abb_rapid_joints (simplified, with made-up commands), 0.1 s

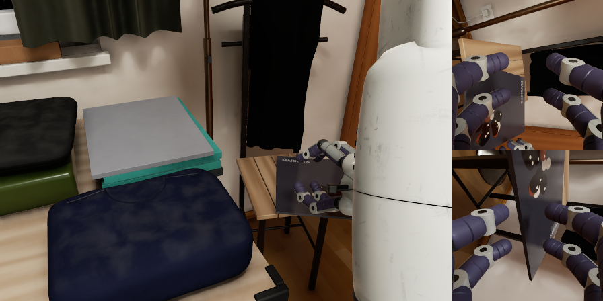R joints 13 -6 -15 67 -119 56 97, 694 122 484, 26 85 -46, 13 44 89, 50, tips 29 -38 235, 29 38 234, -29 38 234, -29 -38 234. L joints -31 3 -26 125 -74 -61 -124, 479 345 673, 79 51 -34, 43 -6 90, 52, tips 30 38 235, 29 -39 235, -29 -39 235, -29 38 234. Torso joints 620. Camera -339 551 1238, 85 2 -52, 3 -100 0
T_ROB_R: MoveAbsJ [12.6,-6.0,-14.9,66.8,-119.1,56.0,97.2], v10, fine, tool0;
T_ROB_R: g_MoveTo 49.9;
T_ROB_R: Set_thumb [29.5,-38.0,234.7];
T_ROB_R: Set_index [29.5,37.6,234.3];
T_ROB_R: Set_middle [-29.5,37.5,234.4];
T_ROB_R: Set_ring [-29.5,-38.1,234.4];
T_ROB_L: MoveAbsJ [-31.3,3.3,-26.4,124.8,-74.5,-60.8,-124.3], v10, fine, tool0;
T_ROB_L: g_MoveTo 52.1;
T_ROB_L: Set_thumb [29.7,38.3,234.7];
T_ROB_L: Set_index [29.5,-39.4,234.8];
T_ROB_L: Set_middle [-29.5,-39.0,234.8];
T_ROB_L: Set_ring [-29.5,38.4,234.4];
Set_torso [620.0];

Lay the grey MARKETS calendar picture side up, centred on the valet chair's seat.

T_ROB_R: MoveAbsJ [15.7,-6.5,-15.2,64.4,-119.6,55.9,98.3], v200, fine, tool0;
T_ROB_R: g_MoveTo 50.3;
T_ROB_R: Set_thumb [29.5,-37.8,234.8];
T_ROB_R: Set_index [29.5,37.1,234.4];
T_ROB_R: Set_middle [-29.5,37.0,234.6];
T_ROB_R: Set_ring [-29.5,-38.8,234.5];
T_ROB_L: MoveAbsJ [-31.3,3.3,-26.4,124.8,-74.4,-60.8,-124.3], v10, fine, tool0;
T_ROB_L: g_MoveTo 52.0;
T_ROB_L: Set_thumb [29.6,38.1,234.7];
T_ROB_L: Set_index [29.5,-39.8,234.8];
T_ROB_L: Set_middle [-29.5,-39.2,235.0];
T_ROB_L: Set_ring [-29.5,38.1,234.6];
